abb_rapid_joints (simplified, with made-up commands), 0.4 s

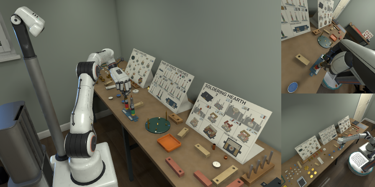R joints -68 40 62 -74 132 86, 383 506 165, -1 0 -100, 39 -92 0, 13, tips 20 47 177, 34 84 179, 9 79 178, -14 61 80, -32 59 72. Torso joints 457. Base. Camera 153 -734 827, 24 85 -48, 95 -30 -7
MoveAbsJ [-67.8,40.0,61.8,-74.2,132.0,85.7], v10, fine, tool0;
g_MoveTo 13.1;
Set_thumb [20.2,47.1,176.8];
Set_index [33.8,83.8,178.7];
Set_middle [8.6,79.1,178.2];
Set_ring [-14.0,61.0,80.0];
Set_little [-31.6,58.8,72.4];
Set_torso [457.1];
Set_base [0.0,0.0,0.0];

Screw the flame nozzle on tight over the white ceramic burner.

MoveAbsJ [-70.3,23.3,87.1,-65.1,91.8,79.7], v300, fine, tool0;
g_MoveTo 26.5;
Set_thumb [21.2,42.4,176.9];
Set_index [33.7,90.1,178.7];
Set_middle [8.6,89.3,178.0];
Set_ring [-13.9,58.1,89.0];
Set_little [-30.5,56.8,77.4];
Set_base [0.2,-0.2,0.0];
